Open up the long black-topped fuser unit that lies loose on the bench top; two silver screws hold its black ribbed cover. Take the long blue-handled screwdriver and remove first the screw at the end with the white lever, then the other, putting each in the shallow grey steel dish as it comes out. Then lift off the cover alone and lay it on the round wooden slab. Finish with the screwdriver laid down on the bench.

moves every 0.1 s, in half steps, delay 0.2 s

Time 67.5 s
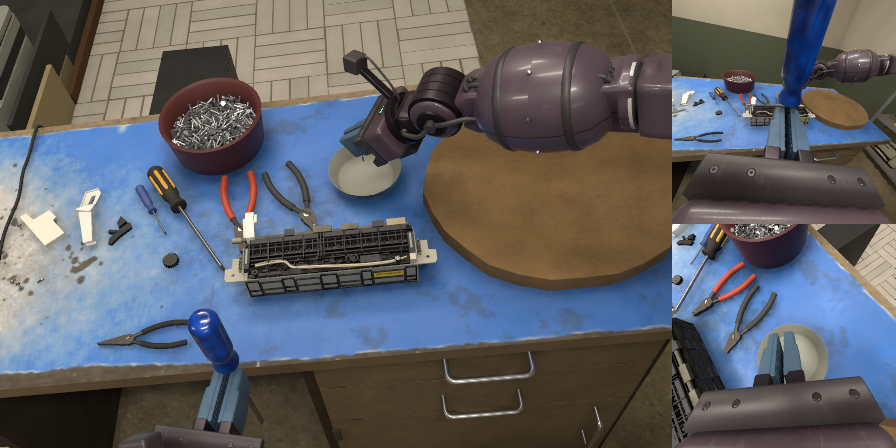C553 R485682420432567530540500592005e588621367 L461640314516500599599501484004e450655183

R506532510
R503526503
R500516500
R500510500500500500515
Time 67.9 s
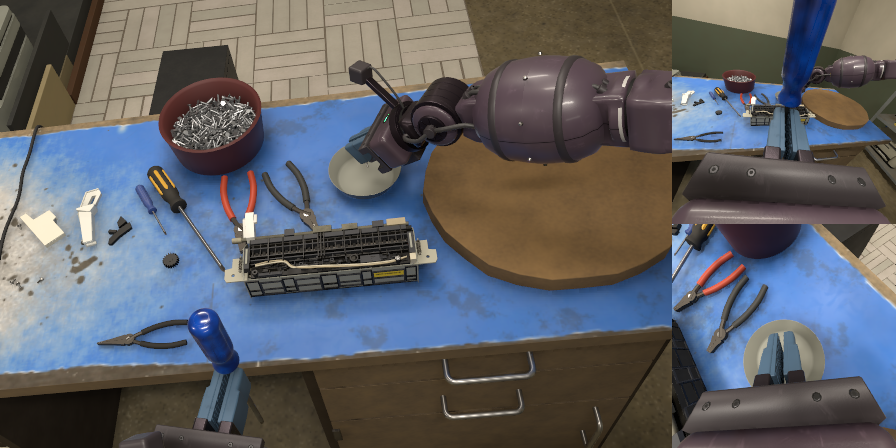C553 R486689422432567530540500592005e586625366 L460640314516500599599501484004e450655183

hold
hold
hold
hold
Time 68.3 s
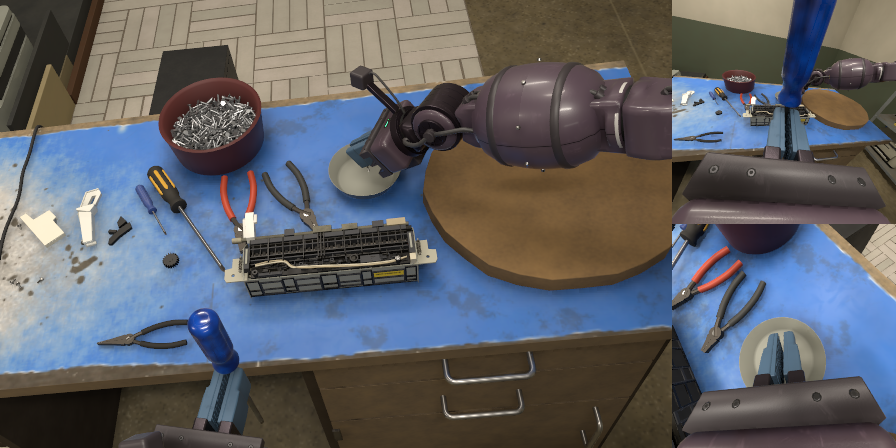C553 R486691422432567530540500592006e585626365 L461640314516500599599501484004e450655183

hold
hold
hold
R500486500
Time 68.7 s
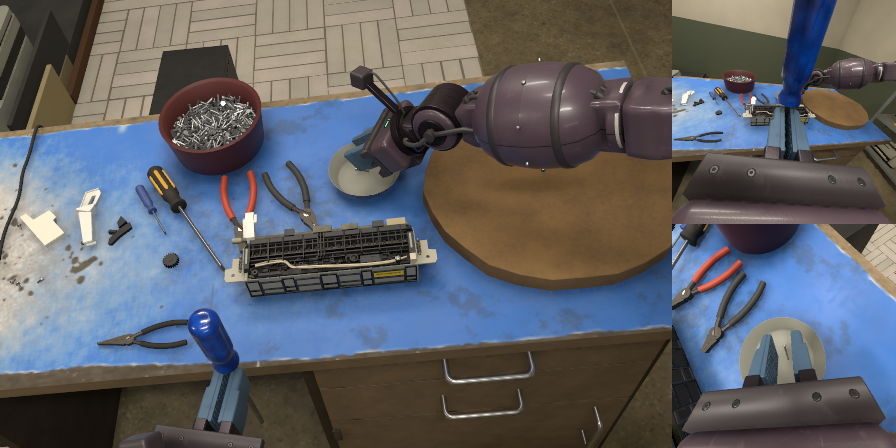C553 R486691422432567530540500592020e585626365 L461640314516500599599501484004e450655183

R500468500
R500438500
R499418496500500500532
R497408487499500498500
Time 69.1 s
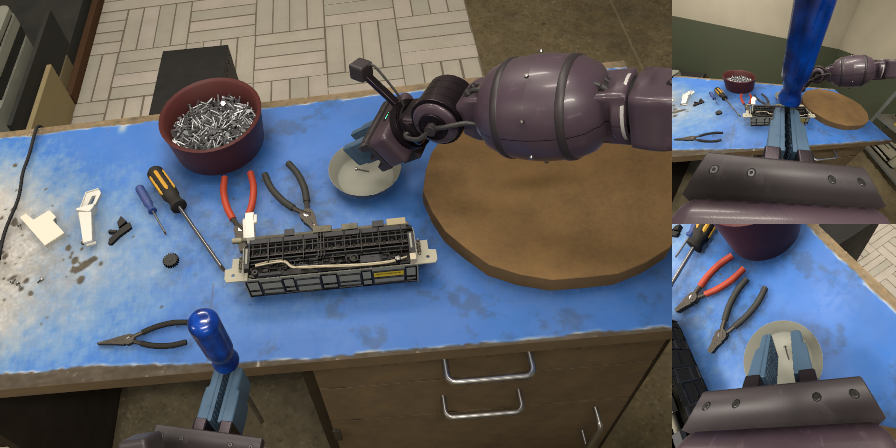C553 R486686422432567530540500592020e586624366 L461640314516500599599501484004e450655183

R493414471497500495500e522442520
R486424451494500490500
R482434432493500486500
R479440420492500483500
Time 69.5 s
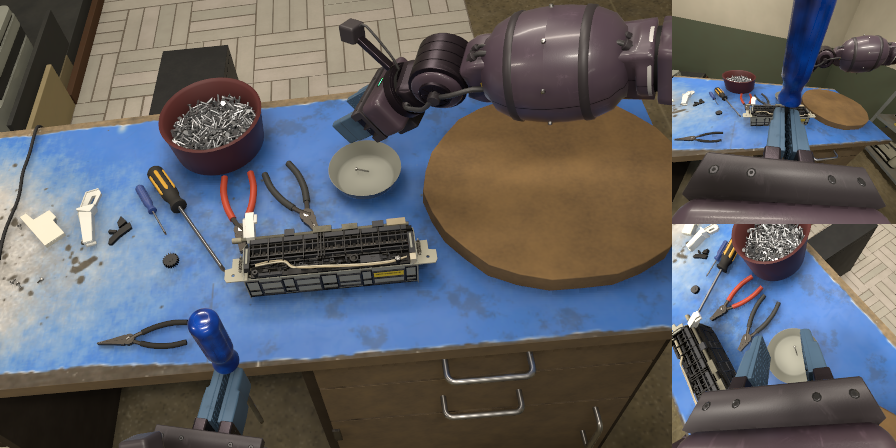C553 R485667418434569529540500591047e592613370 L461640314516500599599501484004e450655183

R478442416490500483500
R476444414490500483500
R478444414492500482500
R478444414490500481500
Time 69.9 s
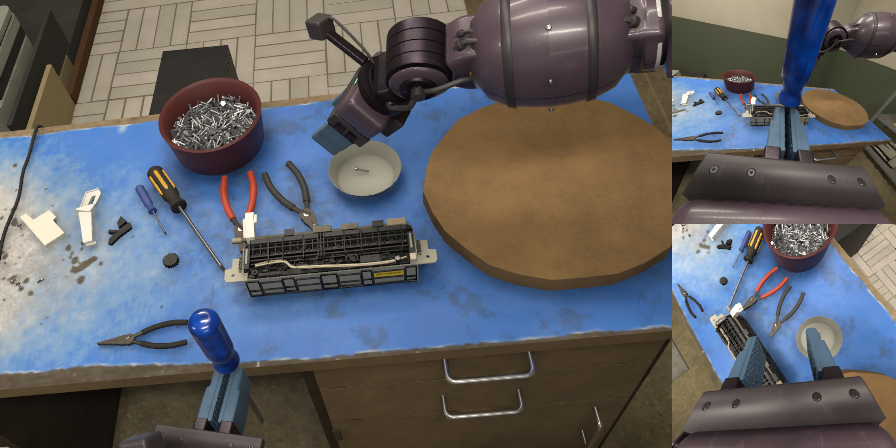C553 R481654401443578525541500591052e592604372 L461640314516500599599501484004e450655183

R477444412490500481500
R477444412490498481500
R477444412490498481500
R476444414490500481500e448462495
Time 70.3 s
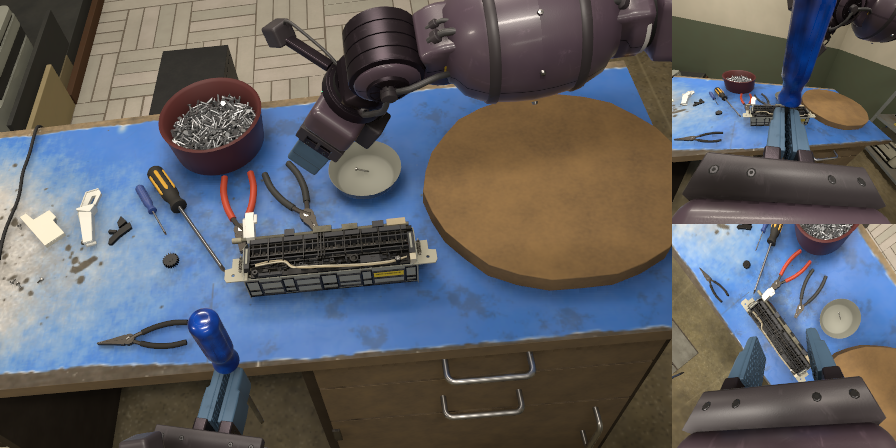C553 R477642382454587521541500591052e586597373 L461640314516500599599501484004e450655183

R477444412490500481500
R479442412490500481500
R479442412490500483500
R478442414492500483500
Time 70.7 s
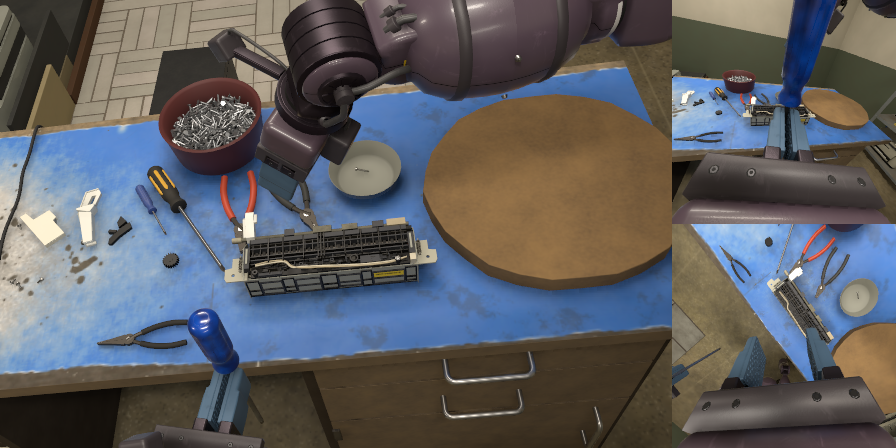C553 R472629363467593515541500591052e575590372 L460640314516500599599501484004e450655183

R478444414492500482500
R479446412490500481500
R479450412490500481500
R479460410492500482500
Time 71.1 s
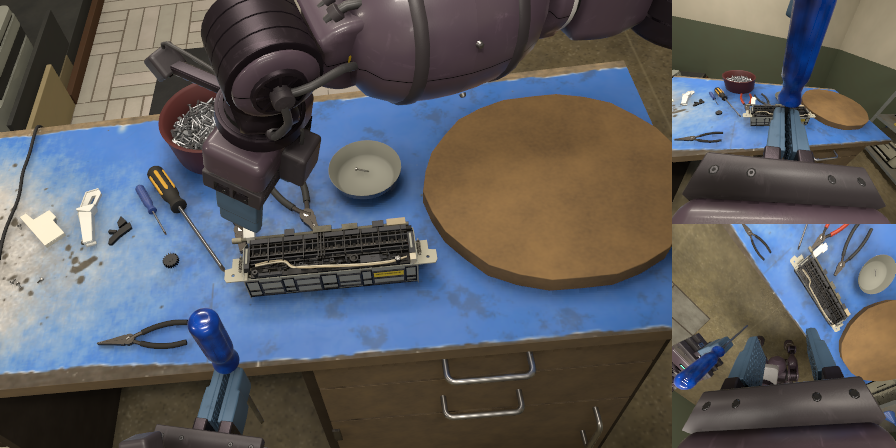C553 R468617345480597509541500591052e561583368 L461640314516500599599501484004e450655183

R478472406492500482500
R475488403492500483500
R476502407491500485500
R485524438494500490500
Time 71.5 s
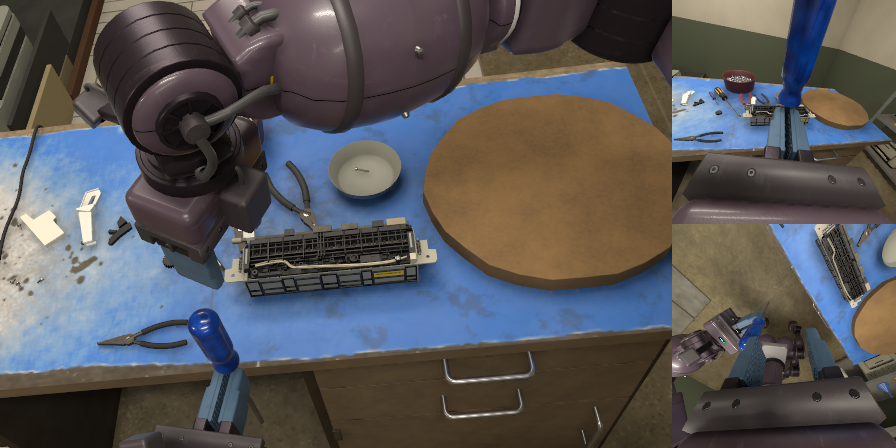C553 R464609325493600503541500591052e547578360 L461640314516500599599501484004e450655183

R493544471497500495500
R500554494
R500554500
R500540500
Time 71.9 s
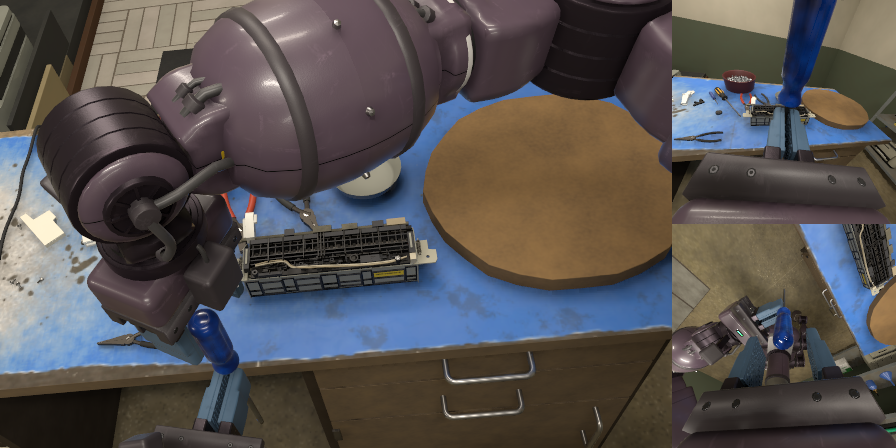C553 R461615313500600500542500591052e537580354 L461640314516500599599501484004e450655183

R500524500
R500510500
hold
hold
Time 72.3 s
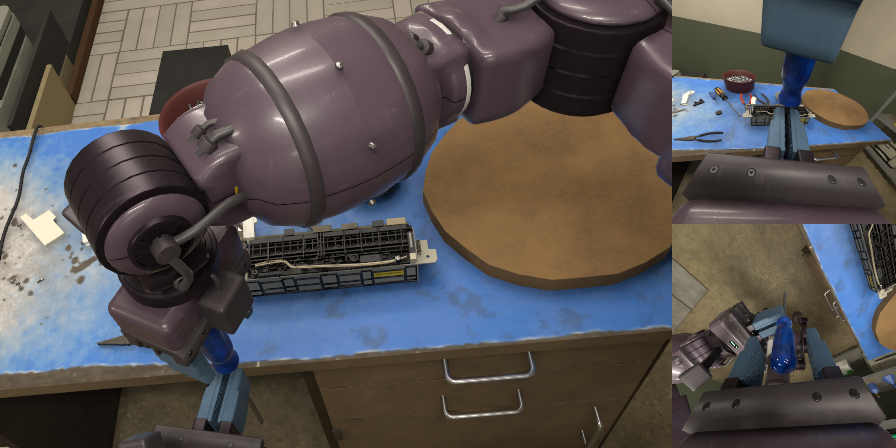C553 R461622313499600500541500591052e538584354 L460640314516500599599501484004e450655183

hold
R500504500
R500510502
R500518502
R500524502
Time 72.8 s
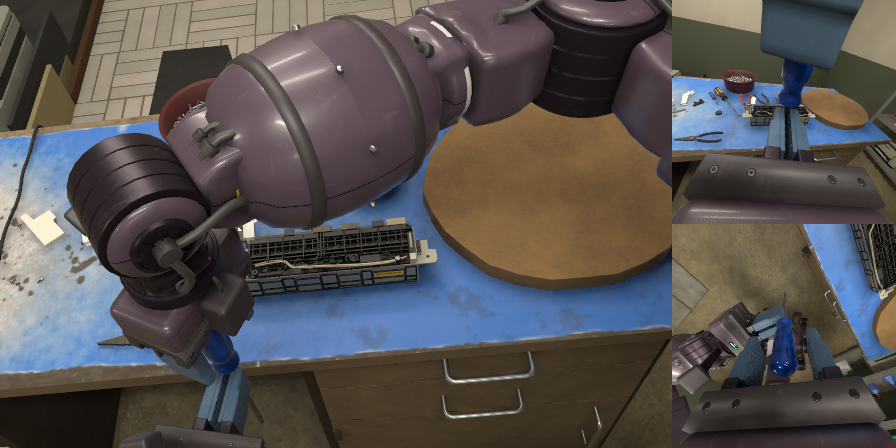C553 R461624313499600500541501591052e538585354 L461640314516500599599501484004e450655183

R500520500
R500512500
hold
R500502500
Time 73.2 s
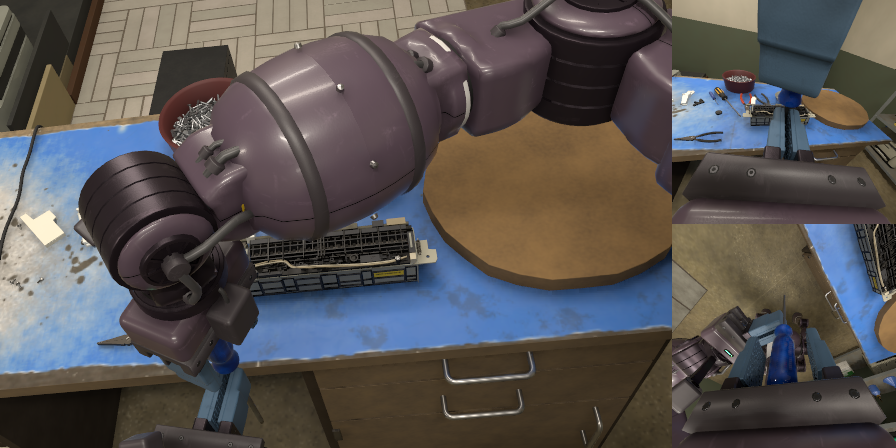C553 R461628314499600500541501591052e538587354 L460640314516500599599501484004e450655183

R500500500500500500460
R500500500500500500460
R500500500500500500460
hold
R500500500500500500460
R500500500500500500472
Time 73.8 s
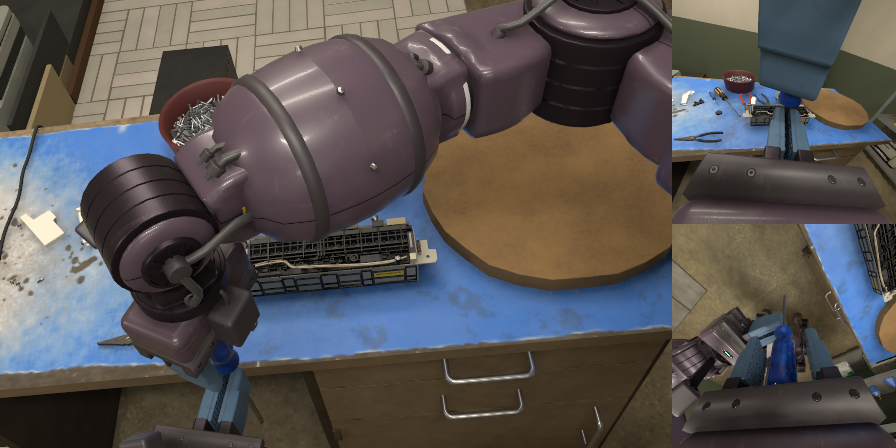C553 R461628314499600500541501591042e538587354 L461640314516500599599501484004e450655183

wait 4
L500500500500500498526
hold
hold
L500500500500500500500
L500500500
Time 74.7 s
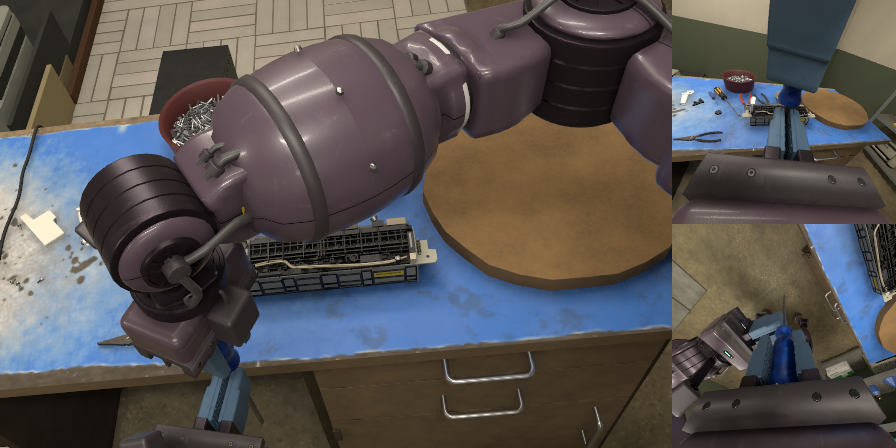C553 R461628314500600500541500591024e538587354 L461640314516500599599500484004e450655183

hold
R500500506 L500500498500500500540
R503500519 L500500498500500500540
R509498537 L500500500500500500540
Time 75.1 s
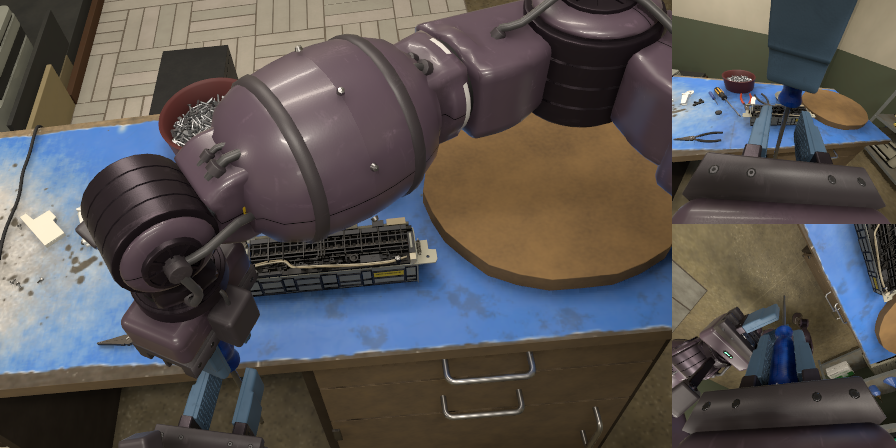C553 R461628314499600500541501591024e538588354 L461640314516500599599501484030e450655183

R516498558500502500500 L500500502500500500535
R531500574
R545500582500502500500
R558498583500504500500
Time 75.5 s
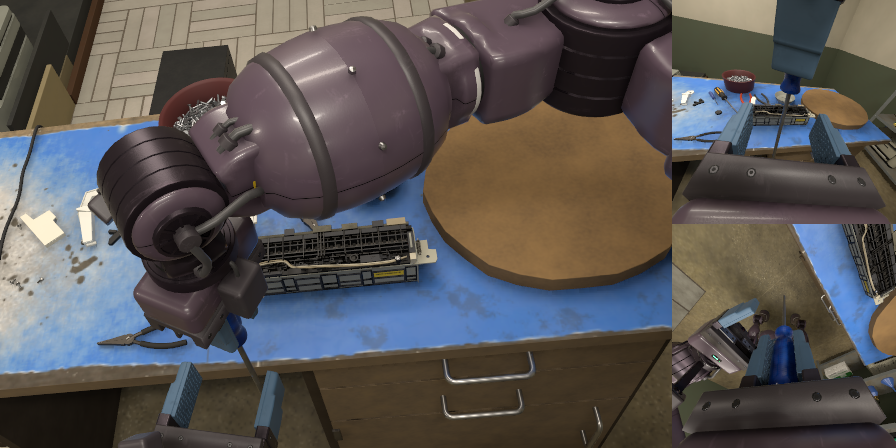C553 R462628319499600500541501591024e542587357 L460640314516500599599500484070e450655183

R564498582
R566498583500502498500
R566498583500502498500
R566498583500504500500
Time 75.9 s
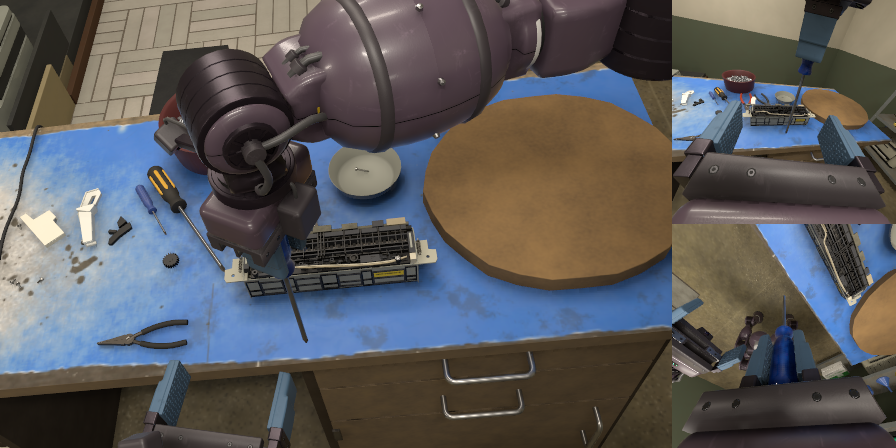C553 R474628339499600500544501590024e557587366 L460640314516500599599501484094e450655183

R566498583
R566498581500502500500
R564500580500502500500
R552510565
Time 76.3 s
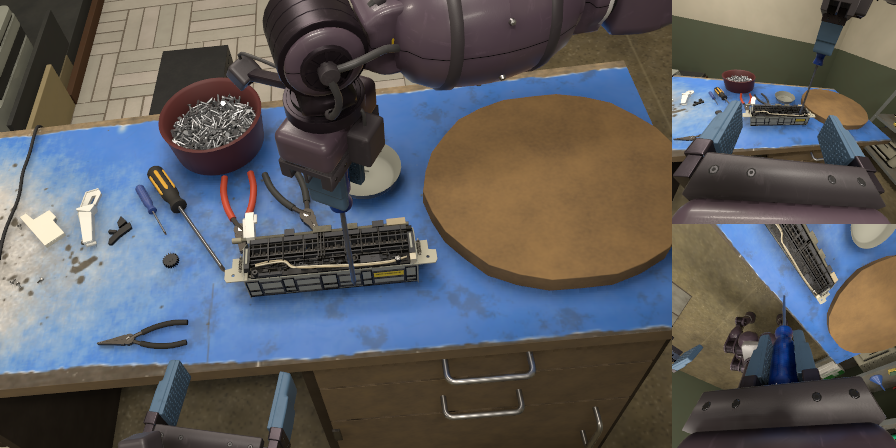C553 R488628357499600500546501589024e574586372 L460640314516500599599501484094e450655183

R531528539500504498500
R512532517
R502524507
R502512500
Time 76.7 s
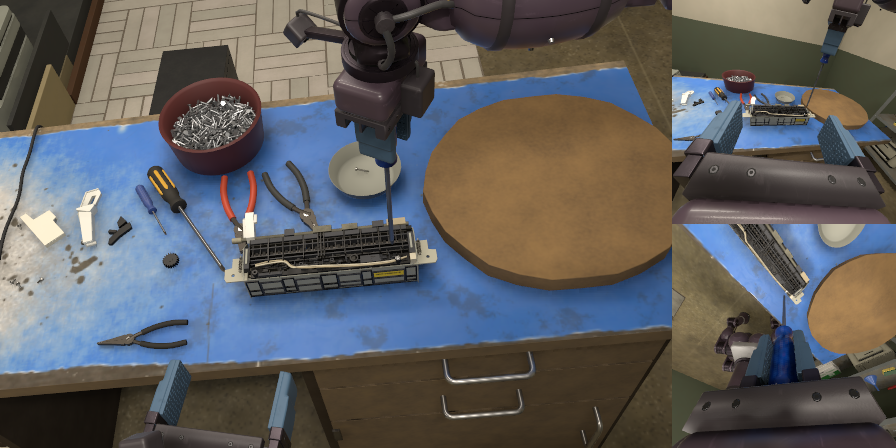C553 R499631371500600499547501588024e586586374 L461640314516500599599501484094e450655183

hold
hold
hold
R499510498
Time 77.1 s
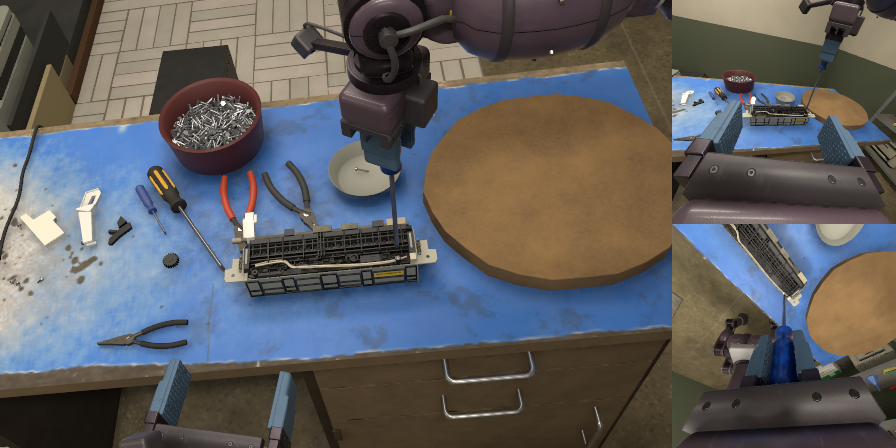C553 R500634372500600500548500588024e586588374 L461640314516500599599501484094e450655183

R497520495500506500500
R499516496500542500500
R502504499500580502500e504496501
R502498499500598502500
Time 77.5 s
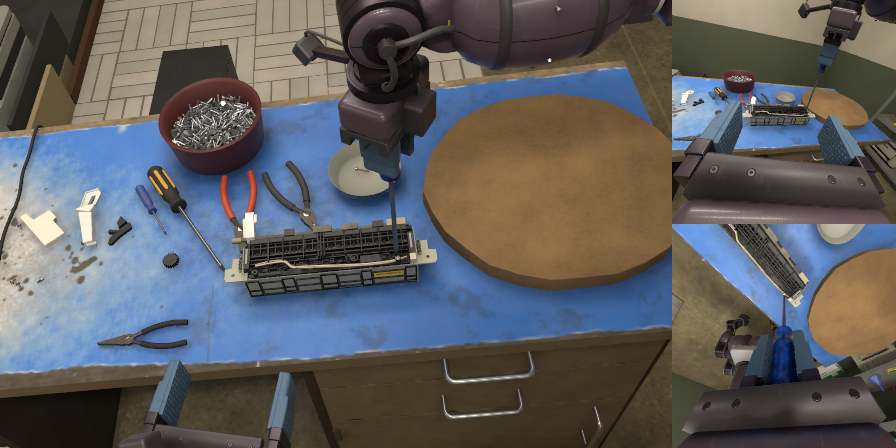C553 R499636371500600500549500587024e586589374 L460640314516500599599501484094e450655183

R499498498500600500500
R500500500498600500500 L500500500
R500500502498600500500
R500500498500600500500
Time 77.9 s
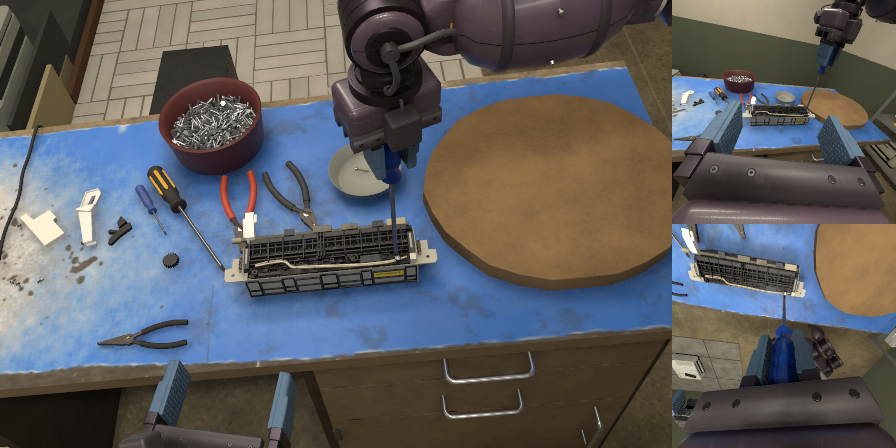C553 R499637371500600500593500538025e586588374 L461640314516500599599501484094e450655183

R499500498500600500500
R498500501498600500500
R503498503498600501500
R500498498500600500500e502494500
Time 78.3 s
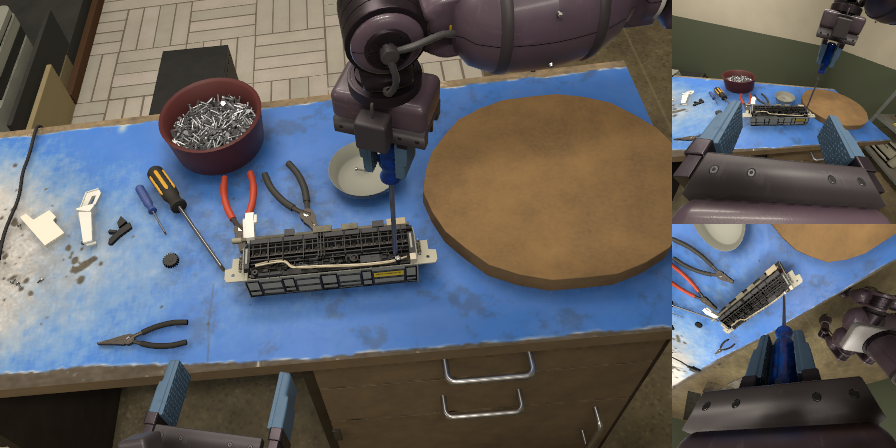C553 R499637371500600500590500456025e586589374 L460640314516500599599500484094e450655183

R500498498500594500500
R499500498500560500500
hold
hold
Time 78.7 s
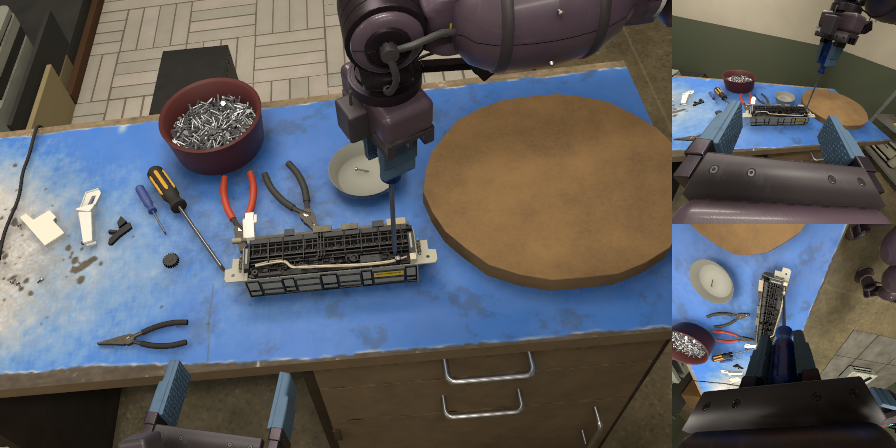C553 R499637371500600500545500411025e586589374 L461640314516500599599501484094e450655183

hold
R502504500
R505512503
R506516501
R502514500
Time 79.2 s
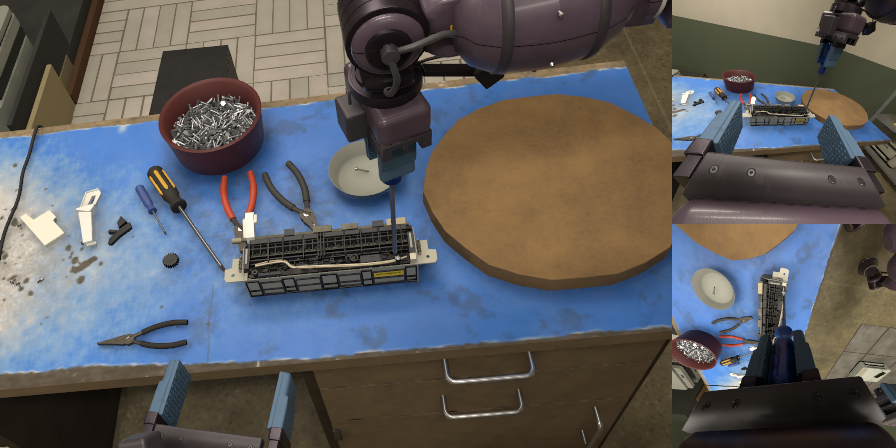C553 R500637371500600500537500407024e586589374 L461640314516500599599500484094e450655183

hold
hold
hold
hold
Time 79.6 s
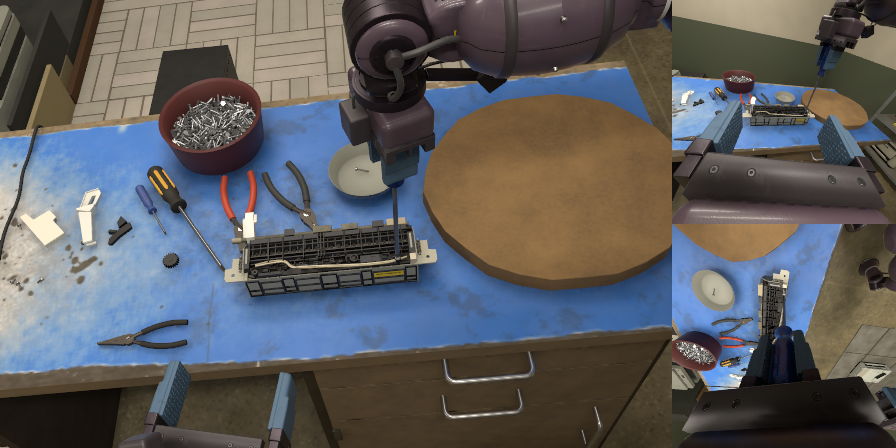C553 R500639371500600500537501407024e587590374 L461640314516500599599501484094e450655183

R502514500500456500500
R501514502500410500500
R501514502500392500500
R496514501500390498500
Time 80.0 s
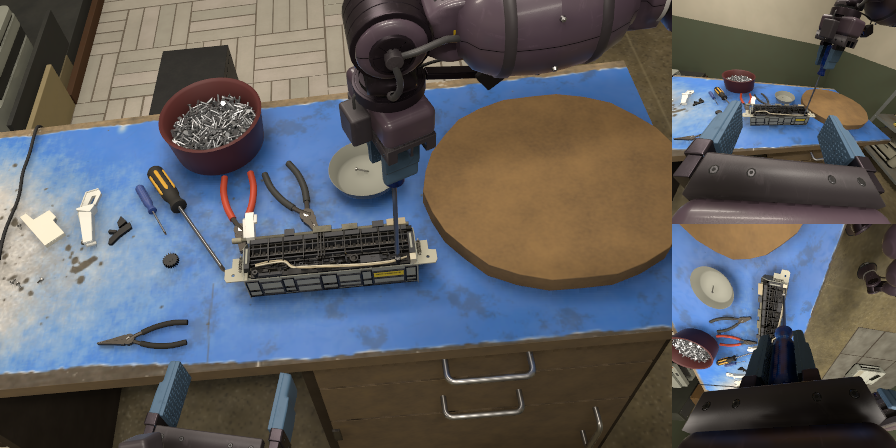C553 R500639371500600500548501412024e587590374 L461640314516500599599500484094e450655183

R496514501500390498500
R498514501500388500500
R501514502500388502500
R499514498502388500500e502498500
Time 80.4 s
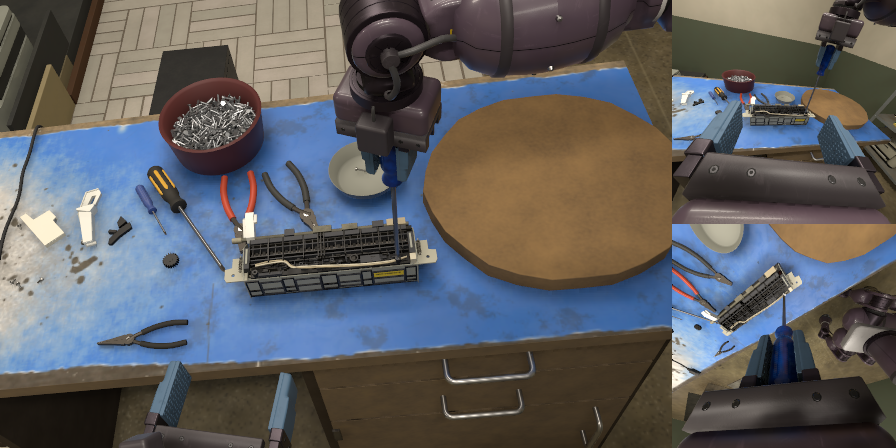C553 R500639371500600500596500473024e586590374 L461640314516500599599500484094e450655183

R497514497502390500500e500496500 Le496496499
R496514499500390500500
R500514500500388502500
R500514500500388502500
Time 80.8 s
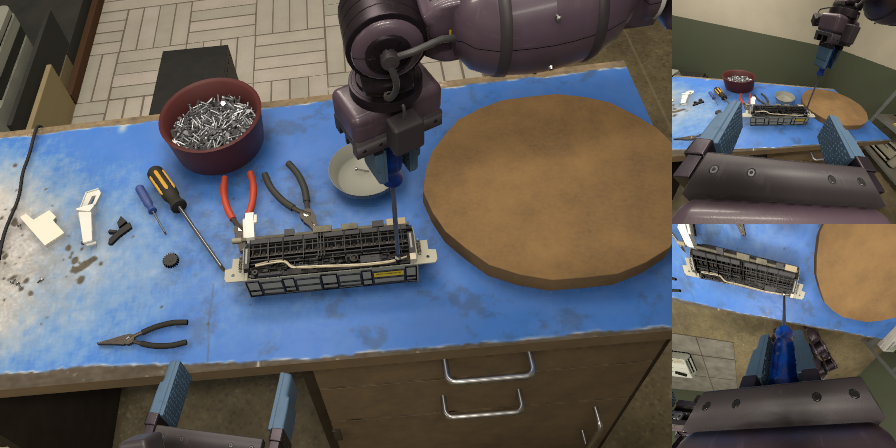C553 R500639371500600500590500543024e586589374 L461640314516500599599500484094e450655183

R500514500500388502500
R497514497500388500500
R499514498500390500500
R502514499500390502500
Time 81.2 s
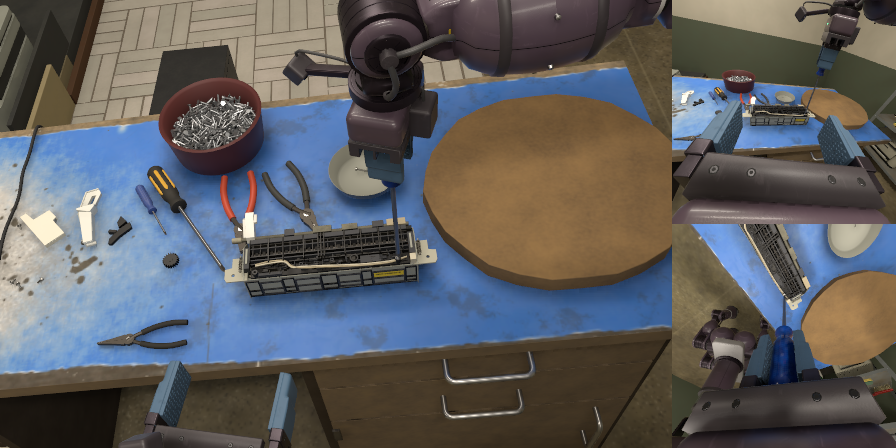C553 R500639371500600500521500598024e586589374 L461640314516500599599501484094e450655183

R503514497500388502500
R501514496500388500500
R500514498500388500500
R500514500498388500500e504498499
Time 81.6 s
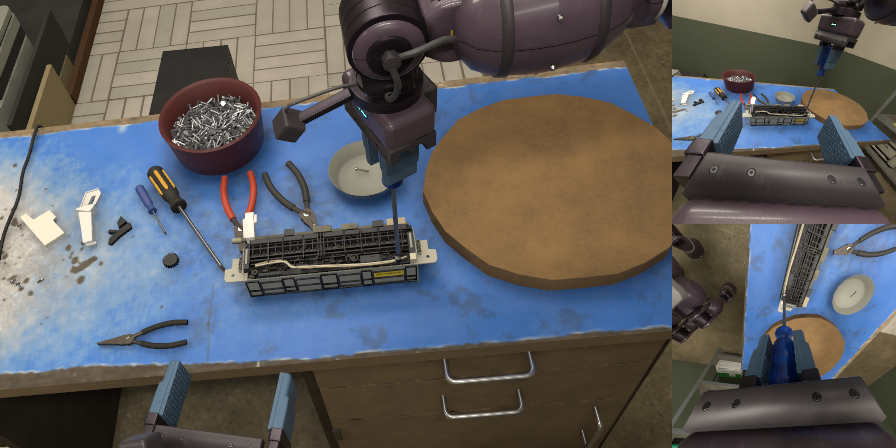C553 R500639370500600501444499583024e586589374 L461640314516500599599501484094e450655183

R502514500498388500500
R501514502498390500500
R502514499500390500500
R502514500500388500500
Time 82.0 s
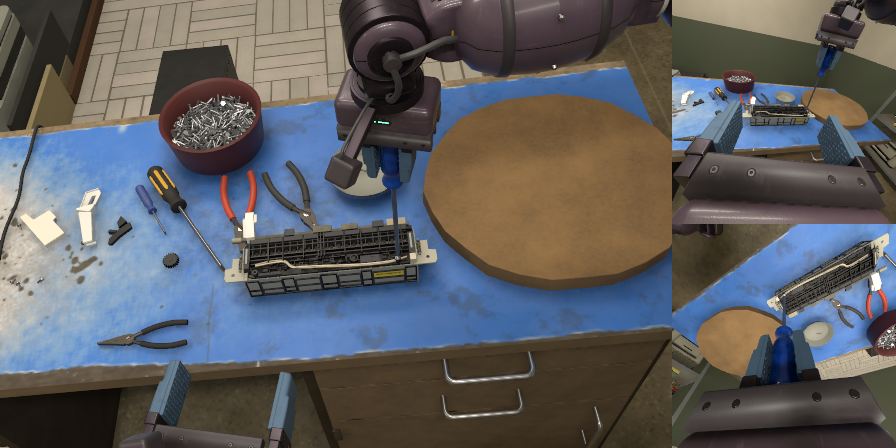C553 R500639370500600501401500516024e586588374 L461639314516500599599501484094e450654183

R502514500500388500500
R501514504498390500500
R501514502500388500500
R500514502500396500500
